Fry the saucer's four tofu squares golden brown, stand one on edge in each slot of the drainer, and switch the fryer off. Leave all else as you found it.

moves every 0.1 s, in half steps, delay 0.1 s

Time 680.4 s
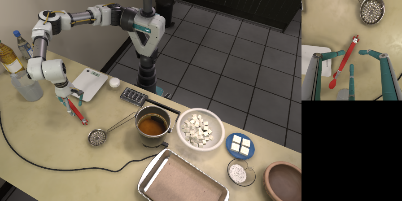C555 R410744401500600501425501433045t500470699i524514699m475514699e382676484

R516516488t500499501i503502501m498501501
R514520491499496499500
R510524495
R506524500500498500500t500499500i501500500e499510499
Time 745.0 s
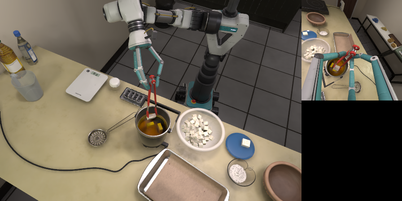C555 R505665377524564427405500469011t500473698i504502698m496503699e489670503

hold
R504496501
hold
hold
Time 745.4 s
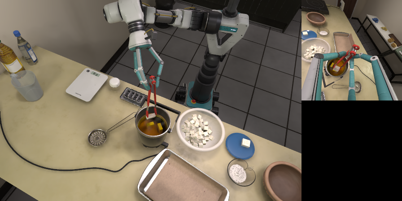C555 R505665377524564427405500469011t500473698i504502698m496503699e489670503

hold
R503496506
R502496510
R498496517
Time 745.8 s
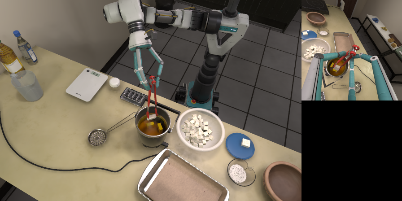C555 R505665377524565427405500469011t500473698i504502698m496503699e489670503

R495496523
R493496531
R491498537501500501500
R491498540
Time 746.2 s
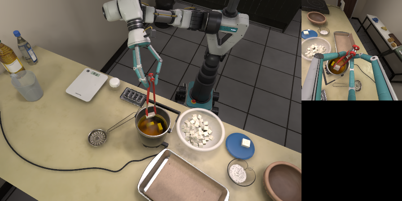C555 R503665382524565427405500469011t500473698i504502698m496503699e487671506

R491498540
R492498536
R493498531
R495498523
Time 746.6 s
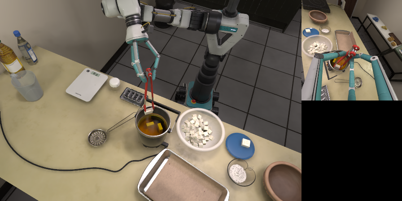C555 R501665388523565428405500469011t500473698i504502698m496503699e485673511

R499496516
R502496510
hold
hold
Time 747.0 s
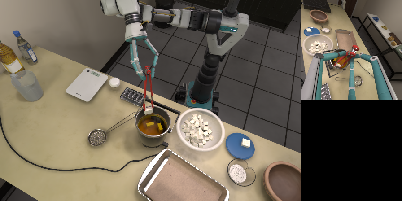C555 R500665390523565428405500469011t500473698i504502698m496503699e485673512

hold
hold
hold
hold
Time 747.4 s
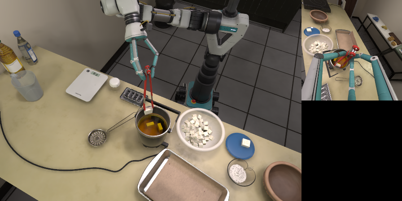C555 R500665390523565428405500469011t500473698i504502698m496503699e485673512

hold
R506496503
hold
hold
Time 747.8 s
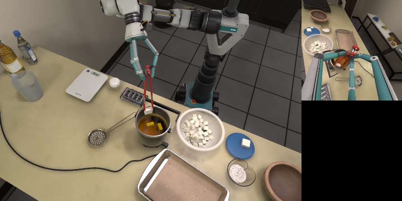C555 R501665390523565428405500469011t500473698i504502698m496503699e485673512

hold
Rt500518495i478487489m524486487
Rt500520494i476486487m526484485
R504496498t500521494m527484485
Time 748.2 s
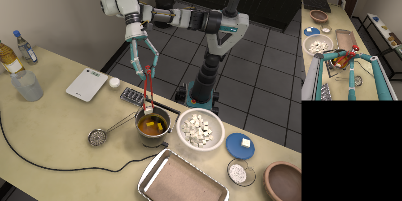C555 R501665390523565428405500469011t500473698i504502698m496503699e485673512

R505496494i475486487
R508496485
R510498480
R514498472
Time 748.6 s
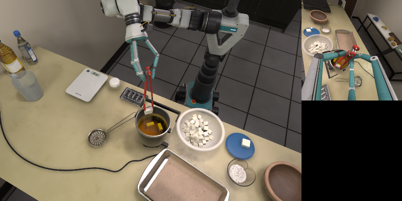C555 R501665387523565428405500469010t500474698i504502698m496503699e485672510

R515500468
R515502468
R513502471
R512502478
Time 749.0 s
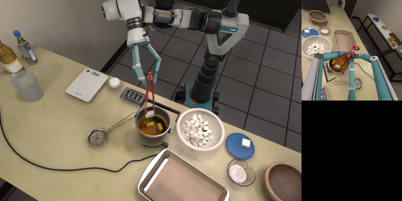C555 R503666381523565428405500469010t500474698i504502698m496503699e487671506

R509500487
hold
hold
hold
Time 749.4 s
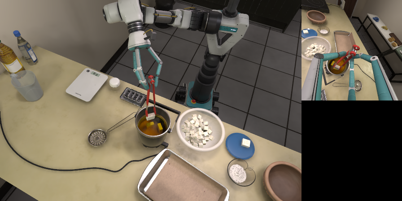C555 R504667379523565428405500469010t500474698i504502698m496503699e488671504

hold
R506498497
R508500488
R513502474
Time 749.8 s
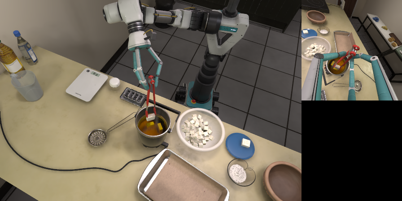C555 R504667379523565428405500469010t500474698i504502698m496503699e488671504

R519504461
R523510448e521492459
R525518442
R523530445
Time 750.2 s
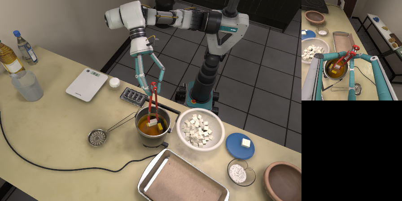C555 R507669370523565428405500469010t500474698i504502698m496503699e492670497

R520538454499500499500
R515550468
R512558481
R507562493
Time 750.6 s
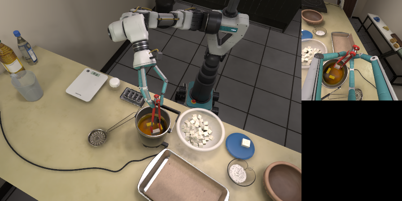C555 R510678363524565428405500469010t500474698i504502698m496503699e492673494

R506562500
R503554503
R503548503
R503536503
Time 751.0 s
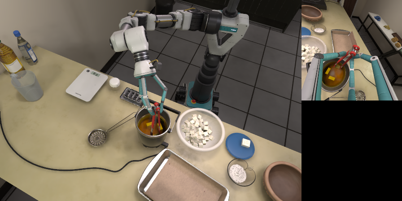C555 R510688363524565428405500469010t500474698i504502698m496503699e489679496

R504526504
R503514503
R503508503
hold
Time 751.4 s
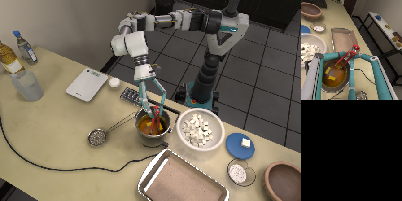C555 R510692363524565428405500469011t500474698i504502698m497503699e488680497

R504500501
hold
hold
Rt500517496i480488490m522486488
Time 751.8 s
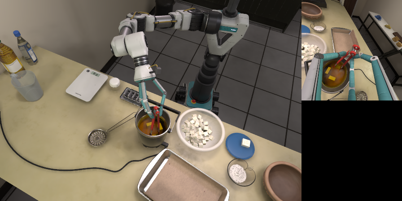C555 R510692363524565428405500469011t500474698i504502698m497503699e488681497

Rt500514497i483490492m519488491
Rt500512497i485491493m517490492
Rt500511498i487492495m515491493
Rt500510498i488493495m514491494
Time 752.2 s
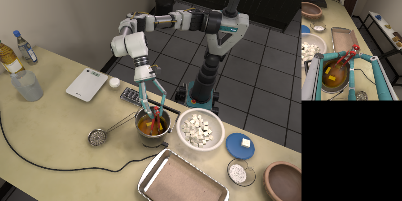C555 R510693363524565428405500469012t500473699i504502698m496503699e488681497

Ri489494495m513492494
Rt500509498m512492494
Ri490494495
R503492503i490494496
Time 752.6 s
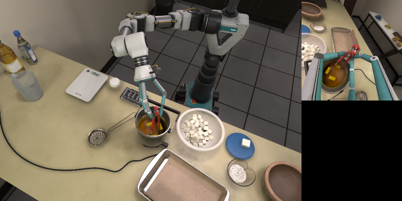C555 R510693363524565428405500469012t500472699i504503698m496503700e488681497

R503488503t500509498i491494496m511493495
R504478504
R504466504
R504444504t500508498
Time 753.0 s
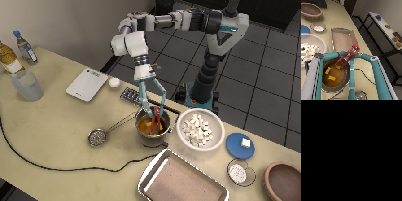C555 R510690363524565428405500469013t500472699i504503699m496503700e489680497

R503424503e520464478
R503402503e528452472
R506390503e535444470
R514384502500502500500
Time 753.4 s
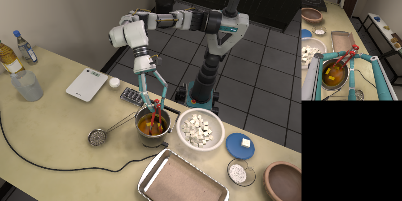C555 R510676363524565428405501469013t500471699i504503699m496503700e493672493

R526390502500504500500i491495496
R544408502499508501500
R565432502499512501500
R591460501499518501500
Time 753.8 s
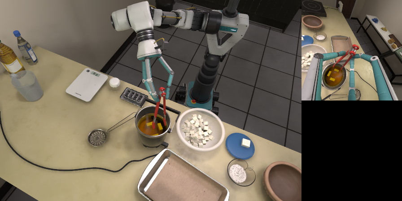C555 R516659362521565427404500472013t500471699i505503699m496504700e500663489

R612484499500522500500
R629504498500524500500
R637516498500524500500
R640522497500524500500e535462486
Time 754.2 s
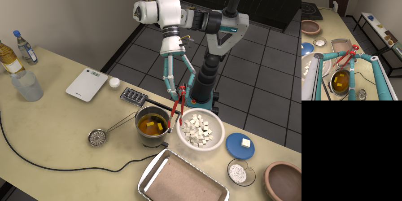C555 R535659361511565425401500486013t500471699i505503699m496504700e503657489

R643522497500524500500
R643522497500526500500
R643522497500526500500
R643522497500526500500
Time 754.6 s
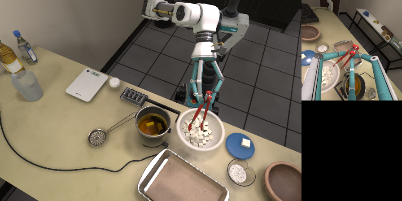C555 R561664360498565424400500503013t500471699i505503699m496504700e513649484

R640522497500526500500
R642522499500526500500
R640522497500526500500
R641522496500526500500e625466454
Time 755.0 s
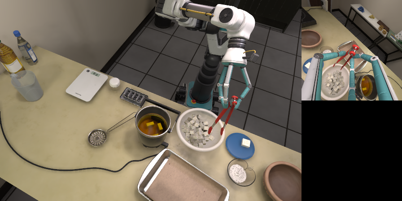C555 R582668360487565425401500517013t500471699i505503699m496504700e531641476

R640524495500526500500
R633526496499524499500
R623534498497522500500
R605544498497516500500
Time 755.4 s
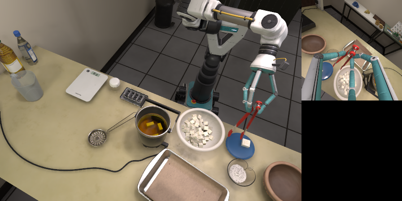C555 R604673359476565428405500531013t500471699i504503699m496504700e554638468

R591554498499512501500
R571564499500508500500
R557574500
R545578501
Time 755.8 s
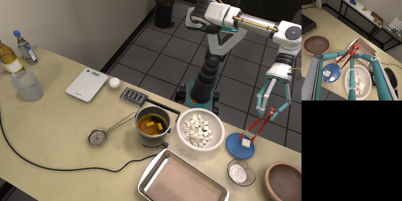C555 R617684358472565429407500537013t500471699i505503699m496504700e567641464

R540576501
R533564503
R527552503
R521538503
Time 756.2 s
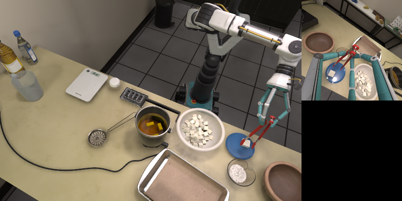C555 R623696358472565429407500537013t500471699i505503699m496504700e570645460

R514524502
R509512502
hold
hold
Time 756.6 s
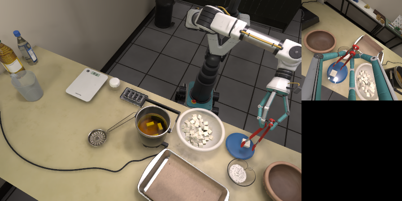C555 R624700358472565429407500537013t500471699i505503699m496504700e571646460

hold
hold
hold
R503500503
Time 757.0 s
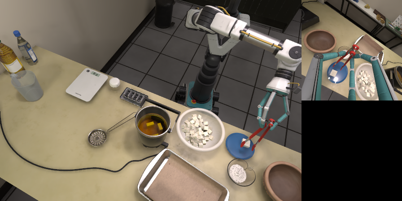C555 R624700358472565429407500537013t500471699i505503699m496504700e571646459

R504504501
R504512501
R504518501
R506522505
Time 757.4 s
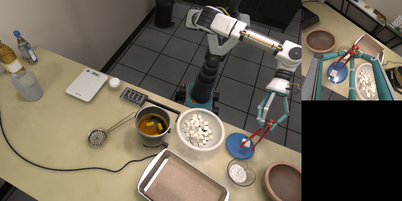C555 R624702358472565429407500537013t500471699i505503699m496504700e571647459

R506522508
R508520512
R509514514
R509508517
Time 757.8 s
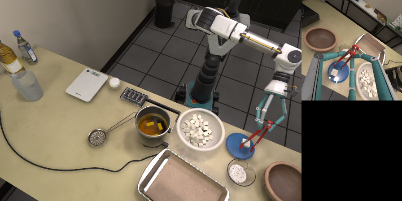C555 R625706359472565429407500537013t500471699i505503699m496504700e571647458

R508502518
R508500515
R506498511
hold
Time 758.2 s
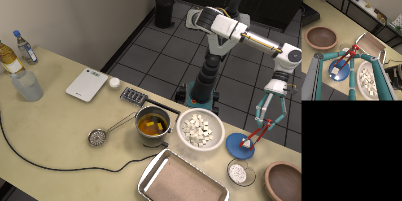C555 R626707361472565429407500537013t500471699i505503699m496504700e571647459

R503498506
hold
hold
hold
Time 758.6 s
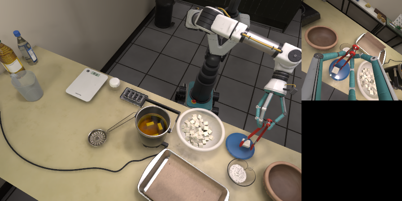C555 R626707362472565429407500537013t500471699i505503699m496504700e571647459

hold
Rt500514497i486491493m516489492
Rt500517496i482489491m520487490
Ri481489491
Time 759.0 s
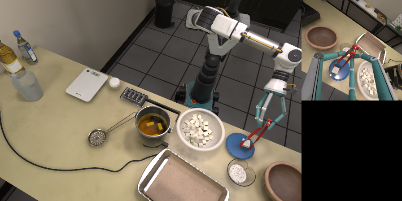C555 R626707362472565429407500537011t500473699i504502698m496503699e571647459

Rm521488489
R503494503
R503492503
R503484503
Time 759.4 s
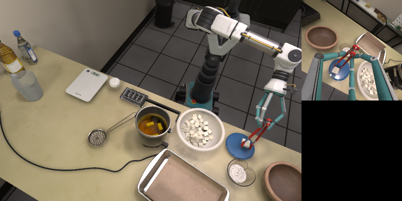C555 R626706362472565429407500537011t500473699i504502698m496503699e571647459

R503476503
R503464503
R503454503
R503444503
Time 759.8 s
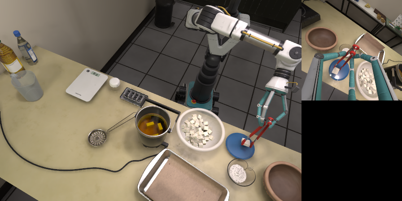C555 R626701362472565429407500537011t500473699i504502698m497503699e571645460

R503440503
R503444503
R504452501
R504462501
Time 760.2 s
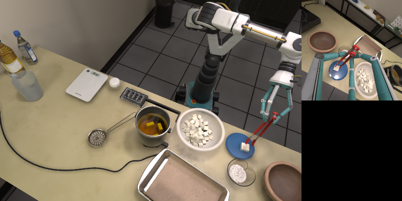C555 R626691362472565430407500537010t500474699i504502698m497502699e572643462

R503472503
hold
hold
hold
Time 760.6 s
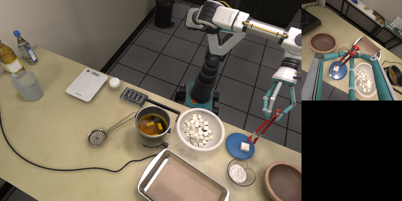C555 R626689362472565429407500537010t500474699i504502698m496502699e572642463

hold
hold
hold
hold
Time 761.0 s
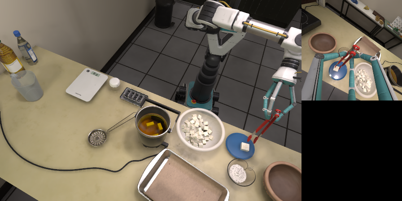C555 R626689362472565429407500537010t500474699i504502698m497502699e572642463

hold
R501502499t500512497i484492493m518490491
R501506496500498500500t500510497i486493494m515491492
R498516490t500509498i488494495m514492494e496508496
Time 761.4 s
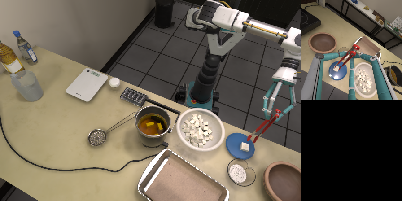C555 R626690361472565429407500536010t500474699i504502698m496502699e572642462

R496522483499496499500t500508498i489494495m513492494
R495530476499494499500i490494496m512493494
R493534472t500509498i490494496
R492534474500494500500t500509498m511493495
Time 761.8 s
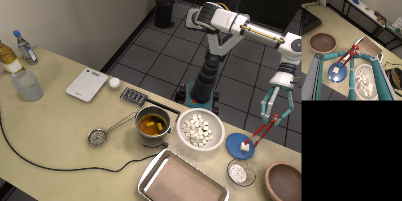C555 R625695357475565428406500534012t500472699i504503699m496503700e570644461

R493530478t500508498i491494496
R496522483499496501500
R498514490
R501506496
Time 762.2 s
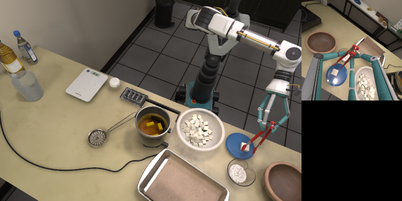C555 R624700353476565428405500532013t500471699i504503699m496503700e569647459

Ri491495496
R501498501
hold
hold
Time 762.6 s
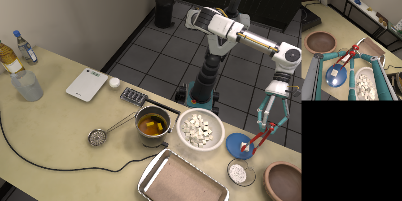C555 R623700353476565428405500532013t500471699i504503699m496504700e569647459

R503502503
R503504500
R503512500501498499500
R501516499
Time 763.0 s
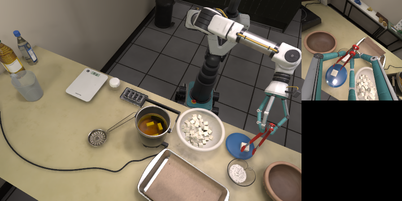C555 R623701353476565428405500531013t500471699i504503699m496504700e569648458

R500520500
R502520504500498500500
R503518508
R505514513500498500500
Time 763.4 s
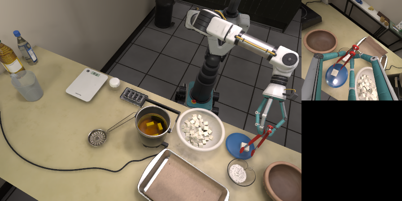C555 R623705353477565428405500530013t500471699i504503699m496504700e568649458

R505510515
R506504517
R506500514
R506498511
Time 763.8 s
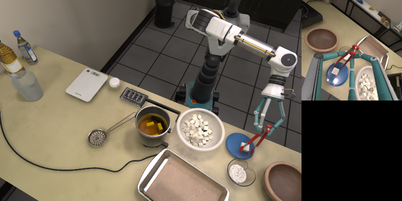C555 R624707355478565428404500530013t500471699i504503699m496504700e567649458

hold
R503496506
hold
hold
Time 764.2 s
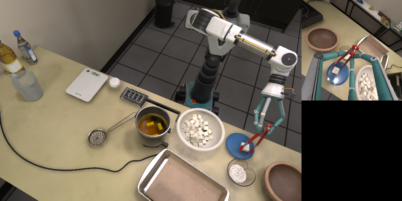C555 R624707356478565428405500530013t500471699i504503699m496504700e567648458

R503498503
hold
hold
hold
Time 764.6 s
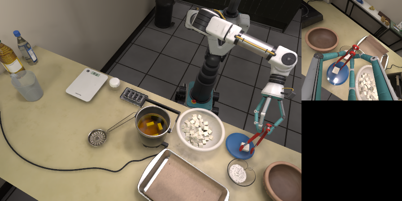C555 R624707356478565428405500530013t500471699i504503699m496504700e567648458

R504498504499498501500
R503498506
R503496506
hold
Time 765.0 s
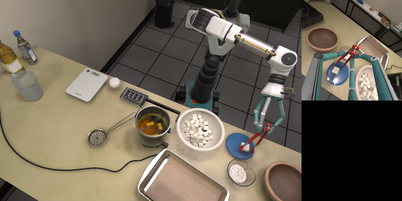C555 R624707356478565427404500529013t500471699i504503699m496504700e566648458

hold
hold
Rt500513497i486491494m516489492
Rt500518496i481488491m521486489
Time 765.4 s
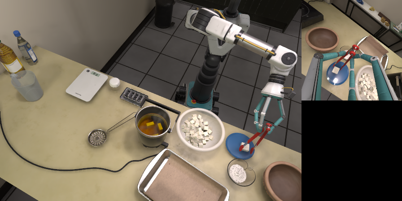C555 R624707356478565427404500529013t500472699i504503699m496503700e566648458

Rt500518495i480488490
Rm522487489
R503496503
R503492503
